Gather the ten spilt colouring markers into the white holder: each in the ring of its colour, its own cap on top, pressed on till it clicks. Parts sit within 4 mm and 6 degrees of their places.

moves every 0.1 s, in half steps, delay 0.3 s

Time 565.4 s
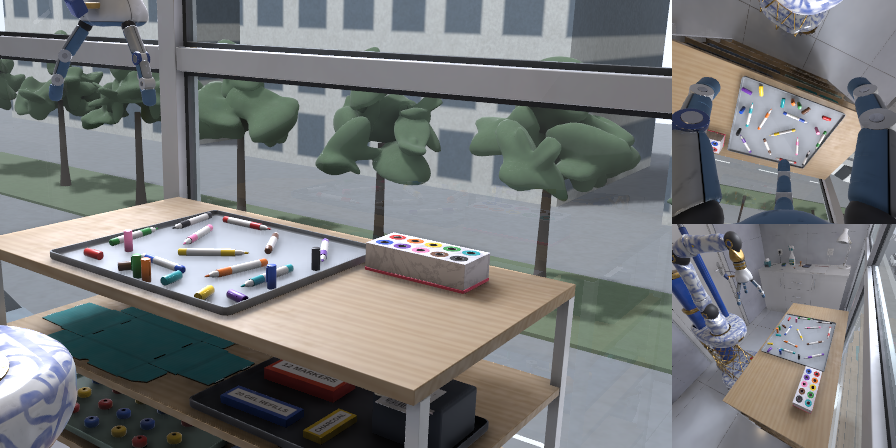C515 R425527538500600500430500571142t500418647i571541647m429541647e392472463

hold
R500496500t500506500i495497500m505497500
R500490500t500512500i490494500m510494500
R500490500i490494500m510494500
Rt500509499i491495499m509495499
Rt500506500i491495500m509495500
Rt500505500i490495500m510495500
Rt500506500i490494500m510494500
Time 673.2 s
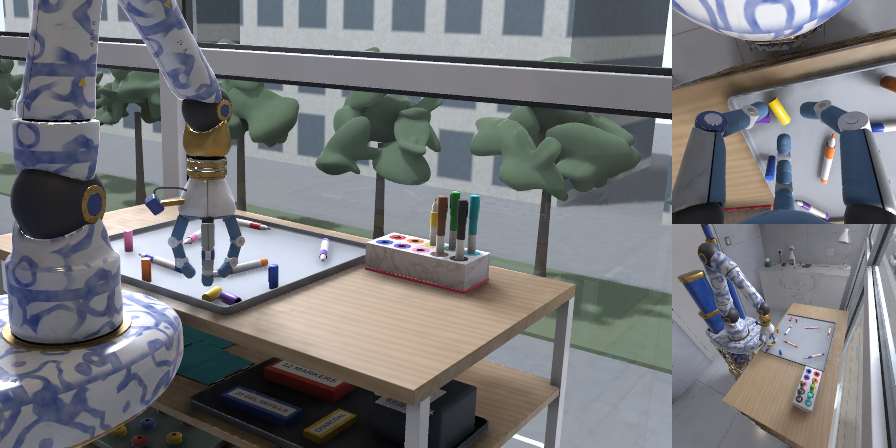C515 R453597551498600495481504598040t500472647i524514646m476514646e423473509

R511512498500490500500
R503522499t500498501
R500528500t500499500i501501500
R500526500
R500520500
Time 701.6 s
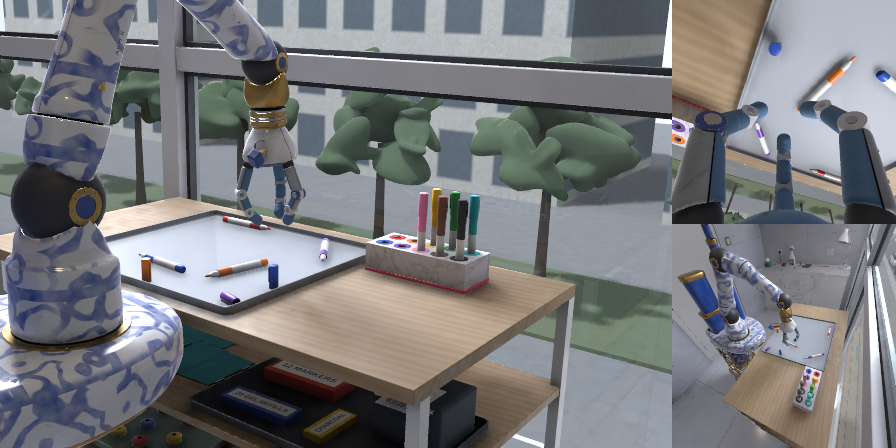C515 R473583581505600504425501566042t500471647i525514647m475514647e432476520

R479530498
R493516500
hold
hold
hold
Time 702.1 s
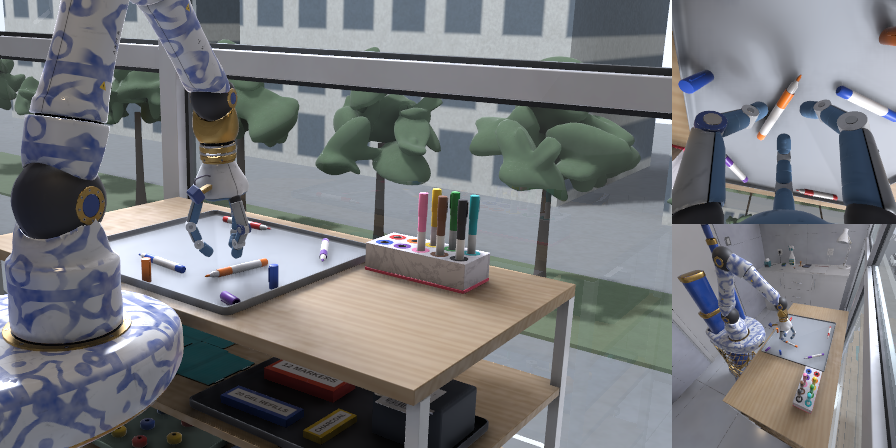C515 R455596581505600505432500573042t500471647i525514647m475514647e429477523

hold
R500516500t500503500i497498500m503498500
R501530498501498498500t500505500i495497500m505497500
R500534500
R500528500500500500500t500505500i495497500m505497500
R500522500t500505500i495497500m505497500
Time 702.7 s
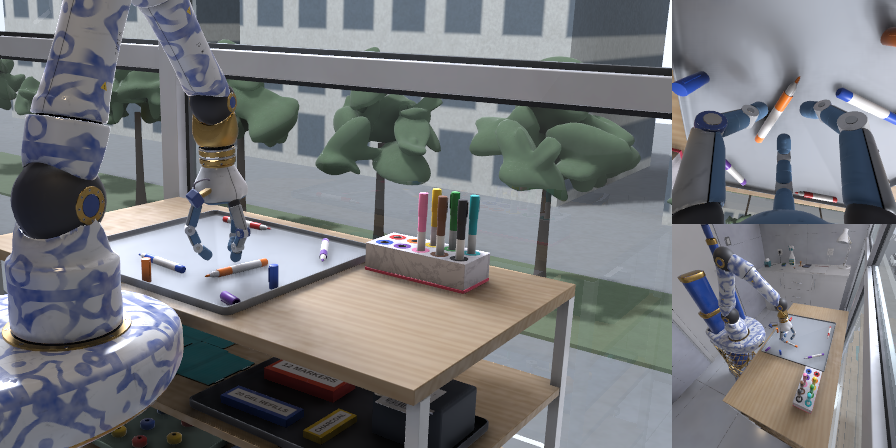C515 R455598581505600505432500573041t500471647i525514647m475514647e429477524

R502514501t500505500i495497500m505497500
R501508498t500505500i496498500m505497499
Rt500505500i496499500m505497499
Rt500502500i500500501m505497500
Rt500499500i502501501
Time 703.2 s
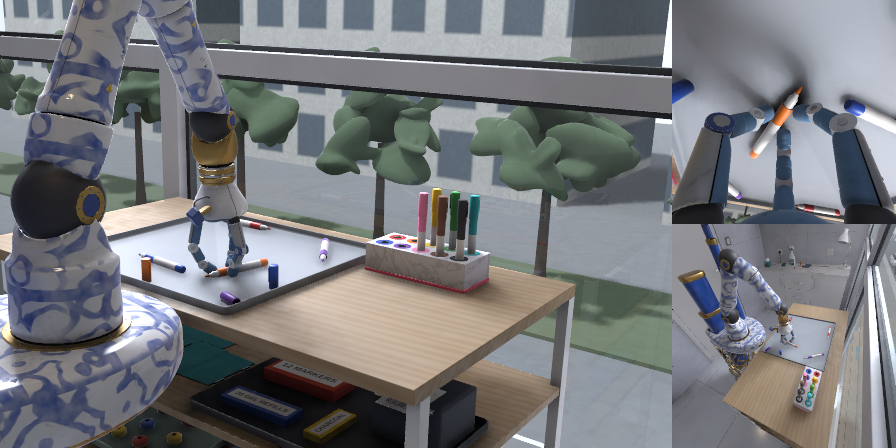C515 R455604581505600505432500573024t500479647i517509646m482510647e431479529

Rm505497500
Rm506496499
Rm506496499
R500506500m506496499
Ri501501501m502498499
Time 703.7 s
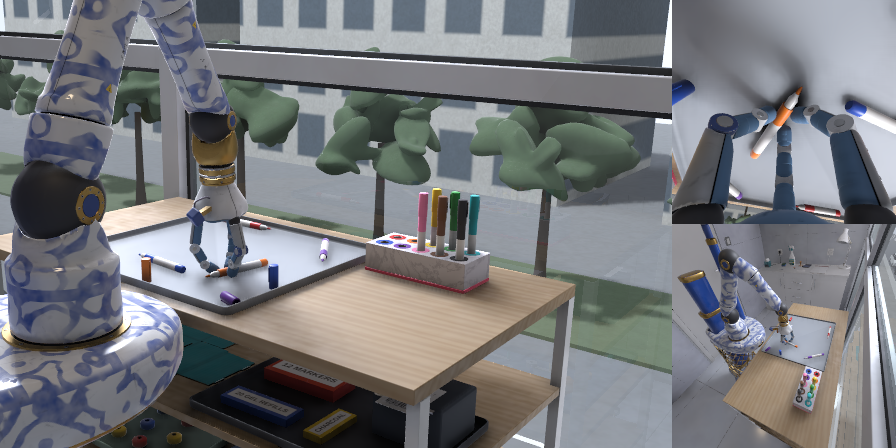C515 R455604581505600505432500573018t500481646i515508646m487508647e431479529

Rt500509496i490495495m511493493
Rt500517492i481490489m520488486
Rt500523488i475486483m526484479
R500502500i481488486
R500492500
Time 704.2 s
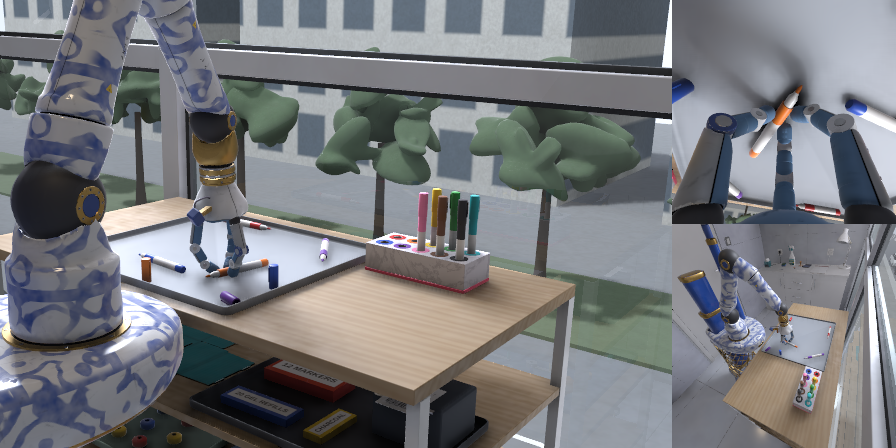C515 R455604581505600505432500573015t500480646i514508645m491506647e431479529

R503476502
R516448505499498497500
R531426511496492495500
R552418520488474482500
R569422526477456470500
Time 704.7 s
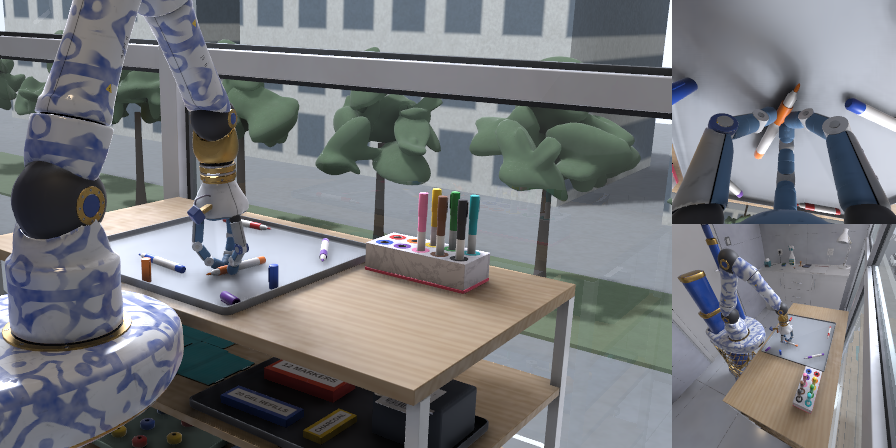C515 R456603581505600505432500573006t500483646i507505642m497506644e431479527

R577434529466444461500
R578446530456436457500
R578460530448436459500
R578468530443438460500
R578474527436440463500e500538572
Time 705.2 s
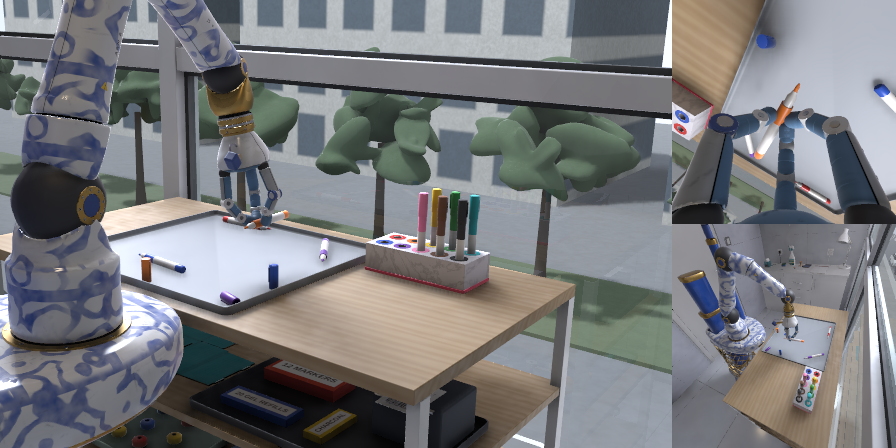C515 R471583586524597494416524549006t500483646i507505642m497506644e429478526

R578476527429442466500
R579482526424448469500
R582486525420454472500
R583490523417462477500
R587494521414468477500
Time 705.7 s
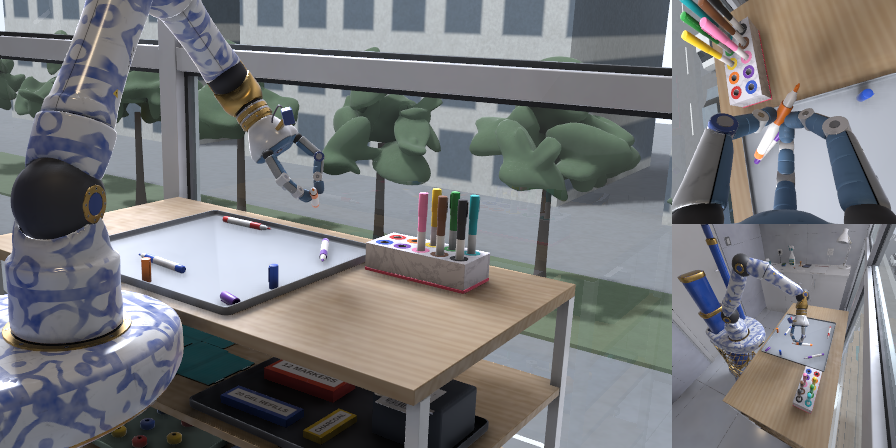C515 R492574592562573471422557476006t500483646i507505642m497506644e431486543

R593500518413474479500
R596504515417480481500
R592512505432488487500
R582516499453494491500
R561516495476496494500
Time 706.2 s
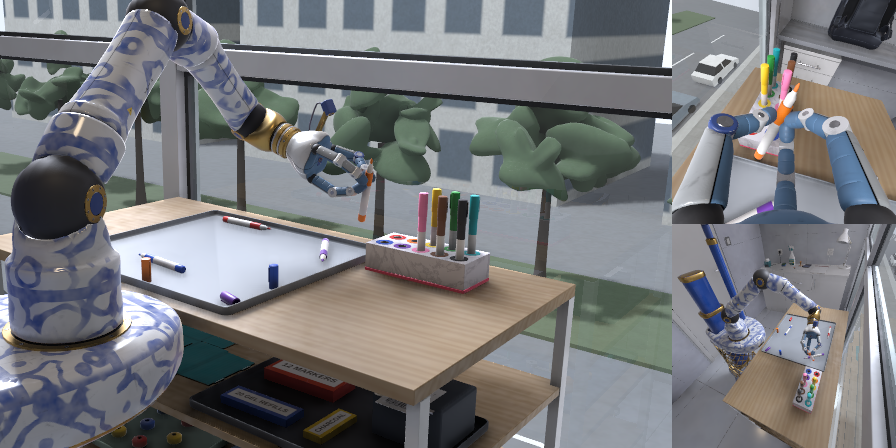C515 R516570597584531456448527419006t500483646i507505642m497506644e436505562

R538514494
R518508495
hold
hold
hold
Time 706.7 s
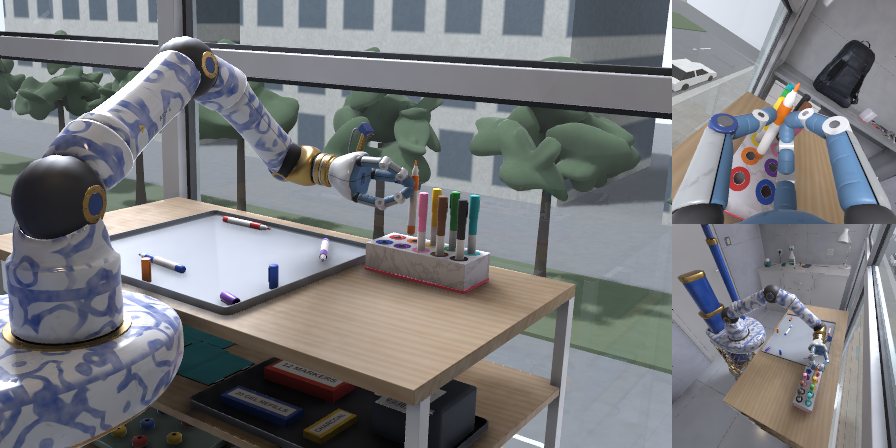C515 R534573596588508453453499412006t500483646i507505642m497506644e443520569

R500500500509500497500
R500504500517500492500
R500508500513500494500
R499512502
R500514500
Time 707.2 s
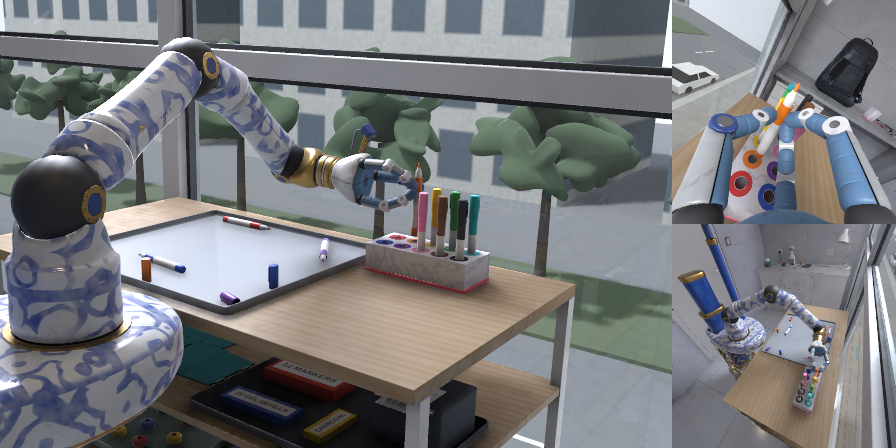C515 R535573596588508454454504412006t500483646i507505642m497506644e444520569

R500516500m519484483
R500510500
hold
hold
R500510500
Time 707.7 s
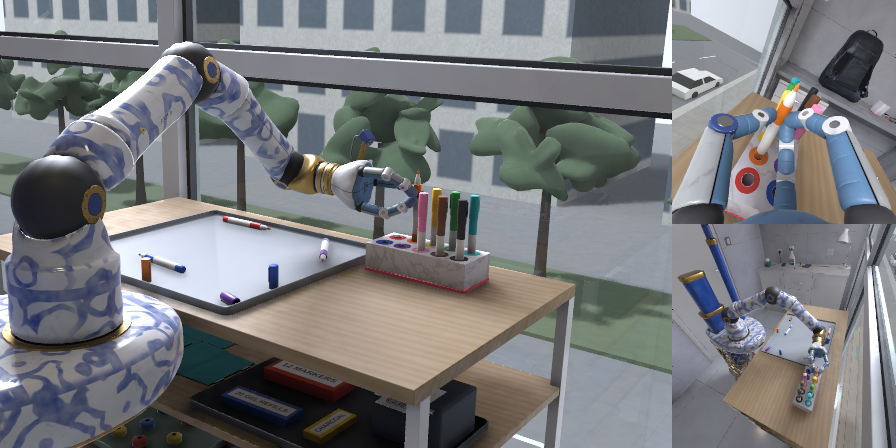C515 R535577596589508454454508412006t500483646i507505642m497506644e444522570

R500522500
R500532500
R500534500
R500528500
R500518500
hold
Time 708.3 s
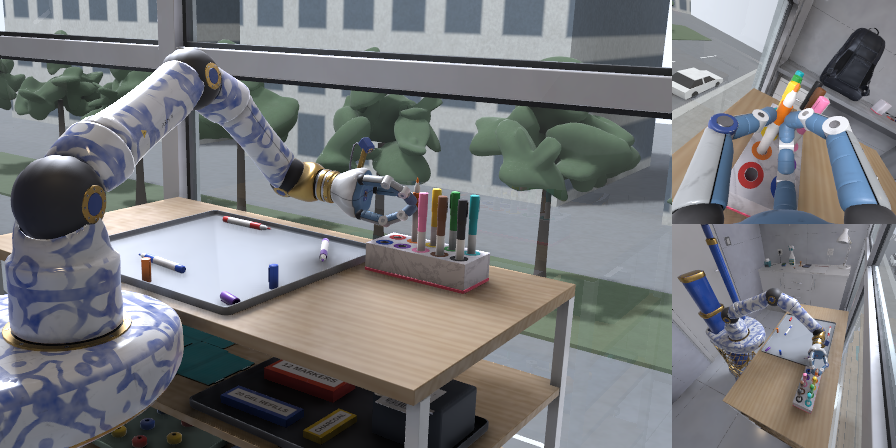C515 R535581596589508454454509412006t500483646i507505642m497506644e444525571

hold
hold
hold
Rt500516492i487492491m515488488
R497498501t500506498i495497498m505495497
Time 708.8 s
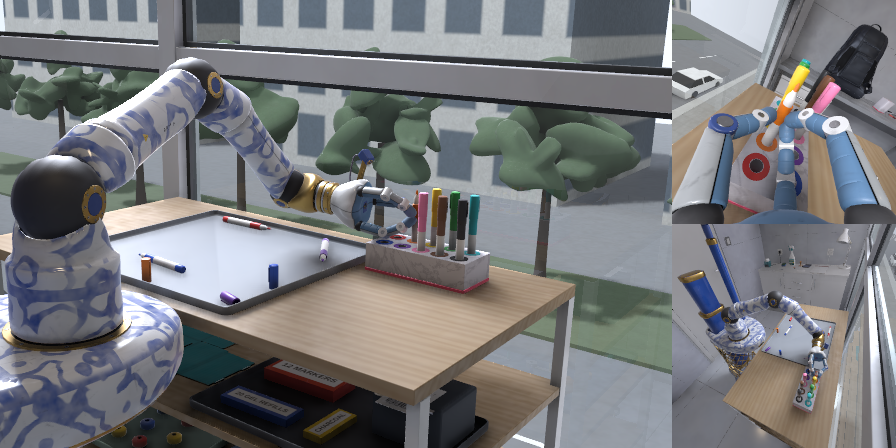C515 R535585596589508454454508412006t500483646i507505642m497506644e445528572

R494496501t500499500i501500500m499500500
R491496503t500499500i501501500m499501500
R483492508t500499499i502501499m499501499
R475484510503500502500t500499499i502501500m498501499
R455472506522502507500t500494500i507504502m491504501
R436464503544506512500t500488501i513507503m482508502
R420464495566512517500t500491501i513507503m483507502
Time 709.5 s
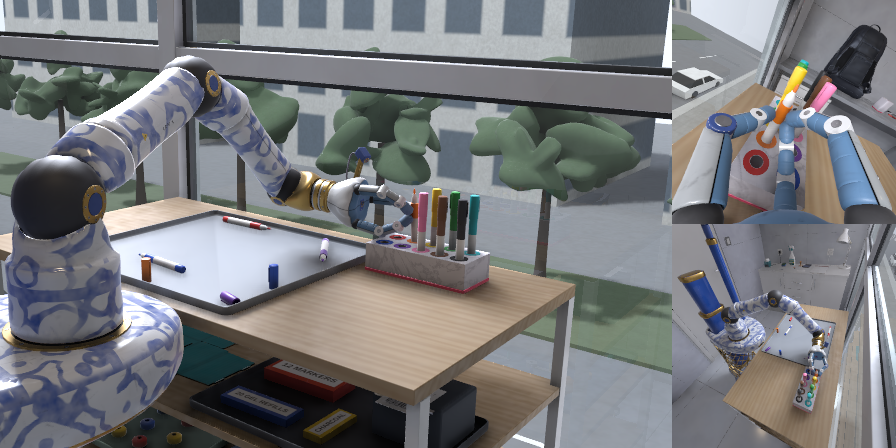C515 R533584597589509454454508412010t500481646i509506643m495507645e443527572

R412468485579520521500t500496500i510505502m487505501
R402474474584528522500
R396480470583534523500i503502501
R392486467576540526500
R390490464571546527500
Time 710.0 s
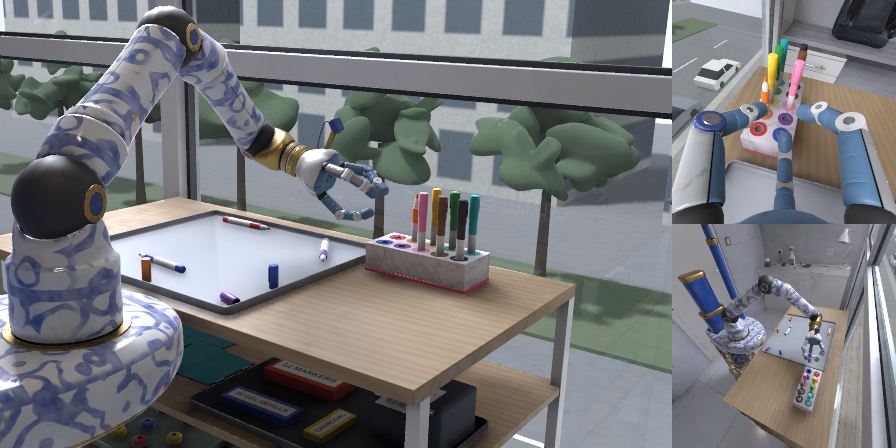C515 R515577597583538458445539426038t500470646i522513645m478514646e437506562

R385496460565550528500
R382500458558550528500
R379506459552552530500
R377510458546552532500
R374514455538552532500
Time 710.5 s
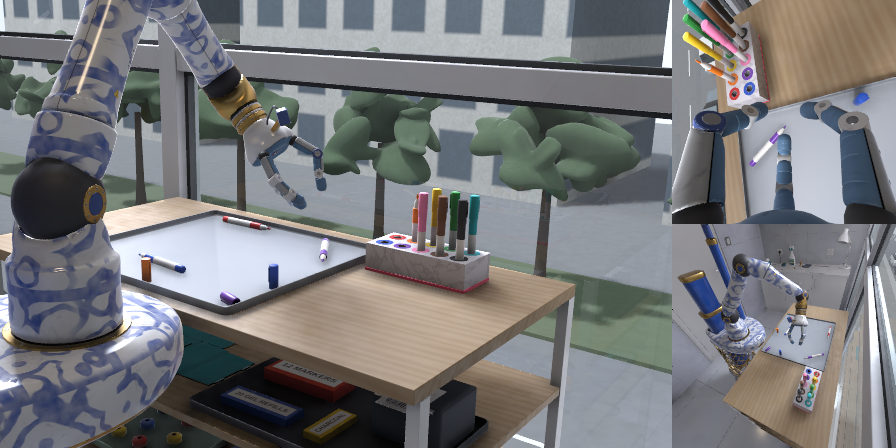C515 R486575589558577473419557488042t500471646i525515646m475515646e429484539

R372518454534548532500
R372526454528544530500
R374532455523542527500
R389538461515532522500
R408542468509520515500
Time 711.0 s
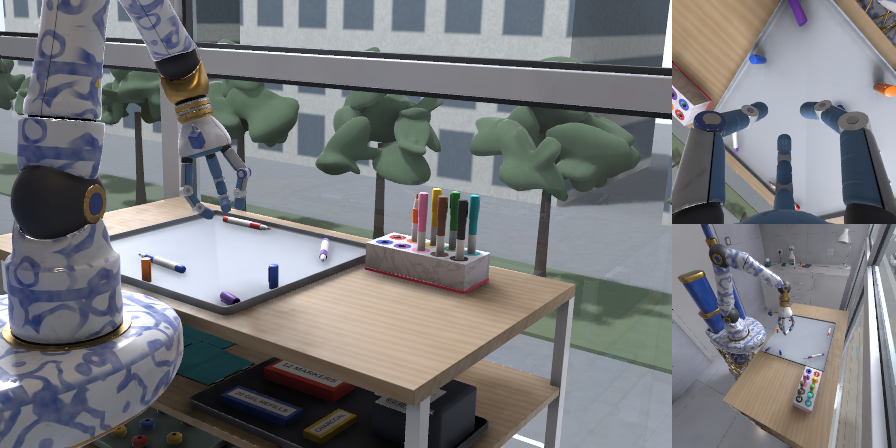C515 R452578579527596489415529545042t500471646i525515646m475515646e421474517

R443540482503508509500
R471532490
R491518496
hold
R500500500
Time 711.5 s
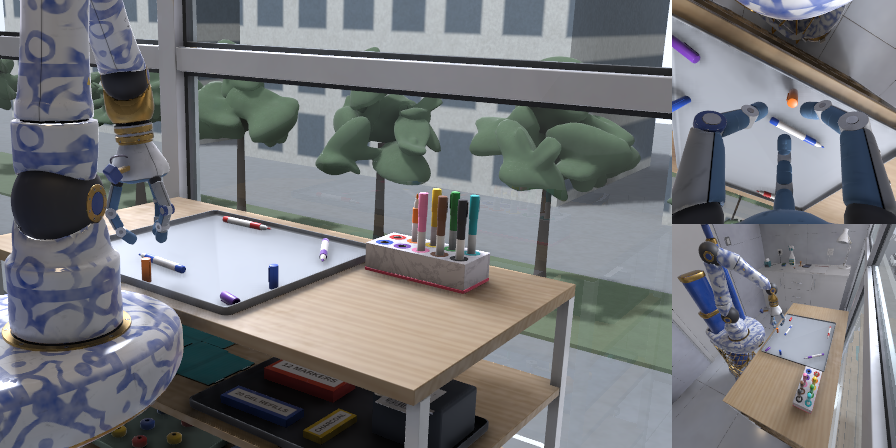C515 R425588570511599498426510567042t500471646i525515646m475515646e417472509

hold
R500498500
R499488497
R499476494501502503500
R499452487501500506500
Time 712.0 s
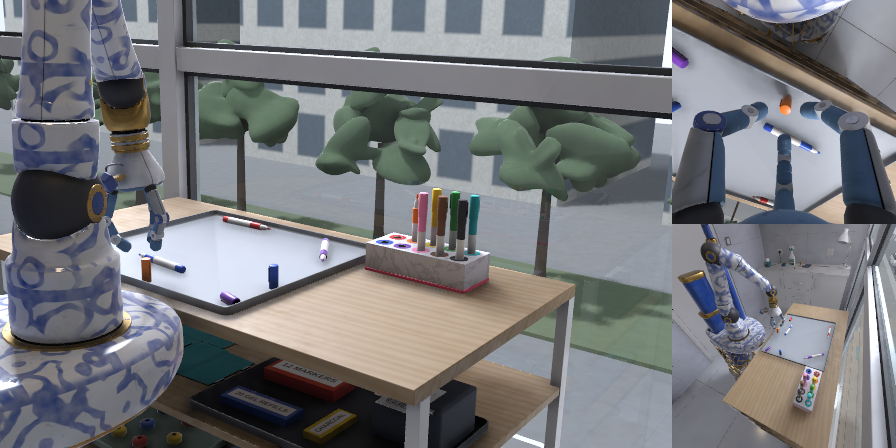C515 R424590569510599497426509567042t500471646i525515646m475515646e417473510

R499430476502500508500
R498410460503500509500
R497400453502500508500
R496408452500500507500
R495428456500500507500
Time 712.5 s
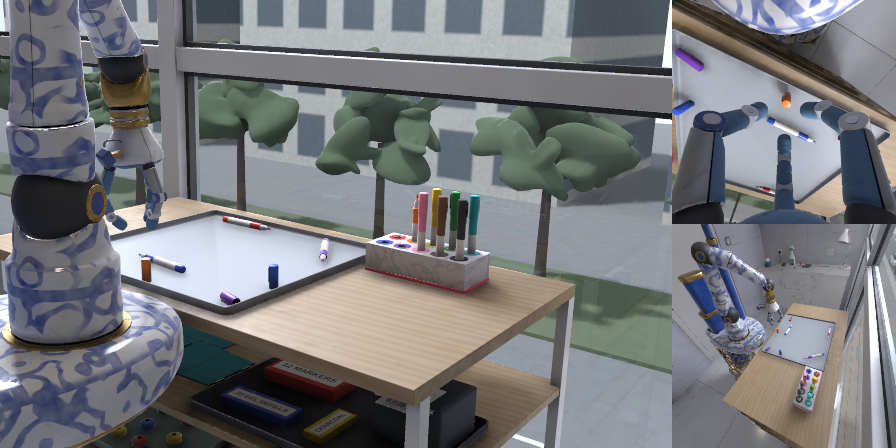C515 R423578566505600499426505567042t500471646i525515646m475515646e415472500

R498462467
R499492480
R500504493497500501500
hold
hold
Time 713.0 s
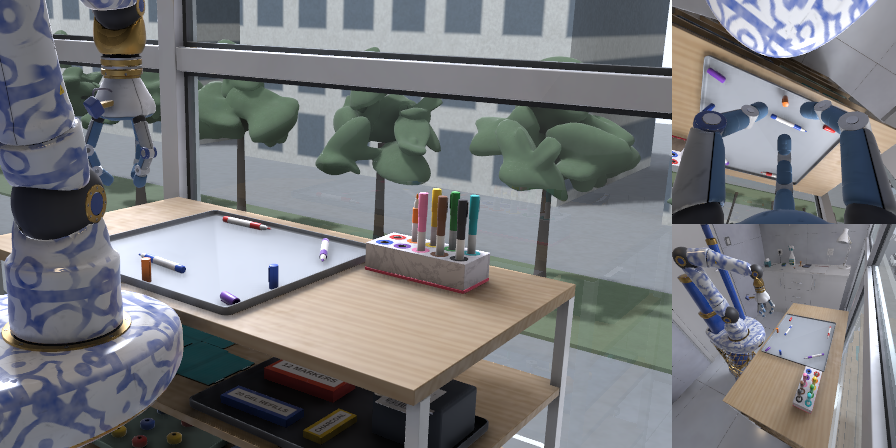C515 R422560555500600501426499567042t500471646i525515646m475515646e410474477

R501498506498500499500
R501500513498500496500
R502524526498500492500
R502554540499500490500
R505584551498500492500
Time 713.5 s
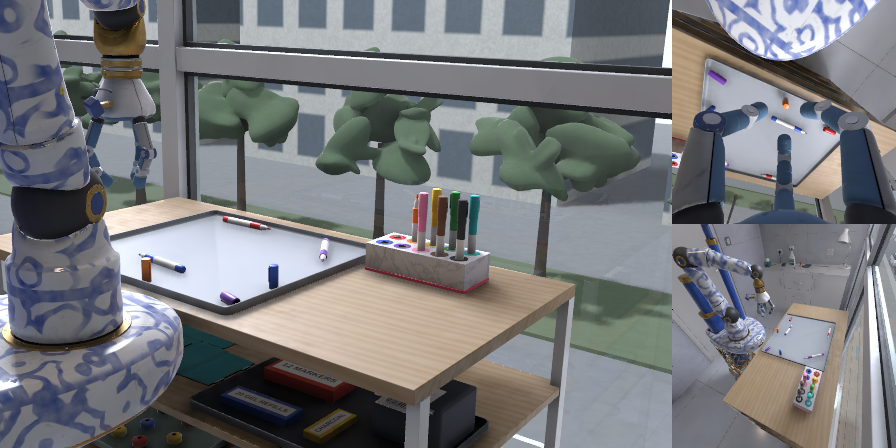C515 R422560555501600500426501567042t500471646i525515646m475515646e410474477

R506600552498500492500
R503596543500500493500
R502582530
R501556517
R500536507
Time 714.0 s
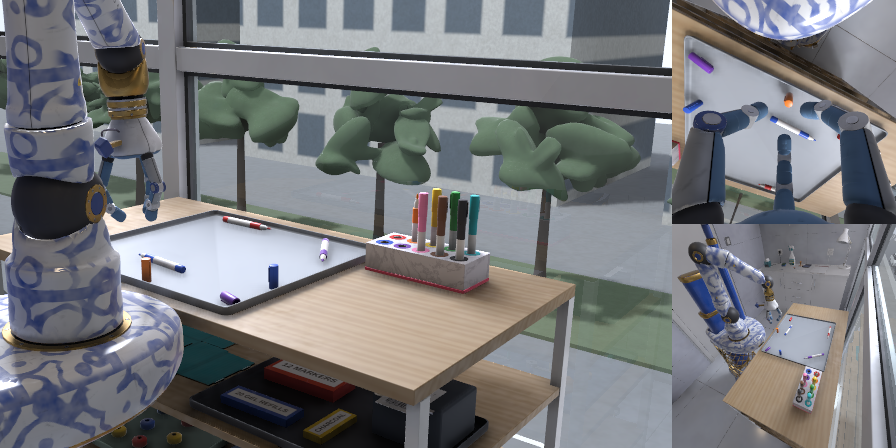C515 R424579566508600497426508567042t500471646i525515646m475515646e414472497

R499516502
hold
R500500500500500500500
hold
R500498500
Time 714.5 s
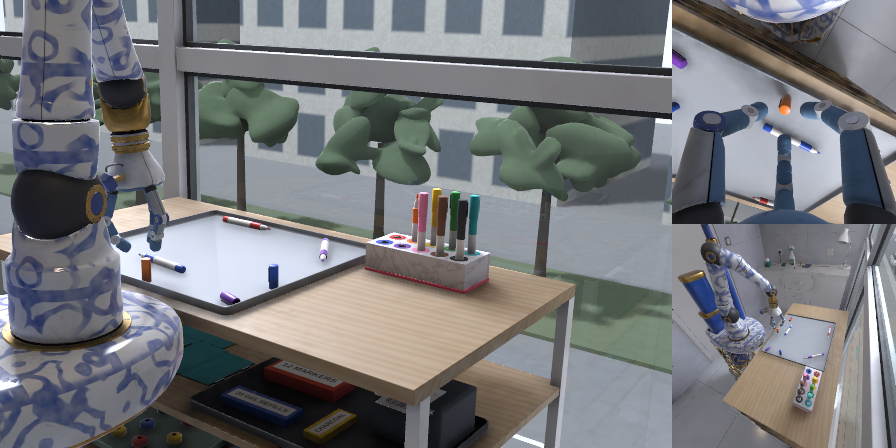C515 R424590569509600498426508567042t500471646i525515646m475515646e417473510

R501488498
R501474496
R500452486501500506500
R498430474502500508500
R496410462502500508500
R496400455502500508500
R496406452502500508500
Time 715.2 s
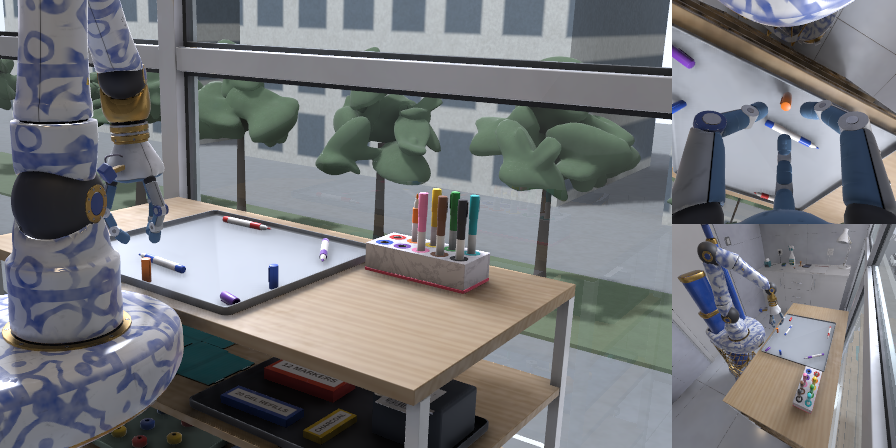C515 R424585568508600498426507567042t500471646i525515646m475515646e416472505

R496426455500500507500
R498464467
R499492480
R500504493
hold
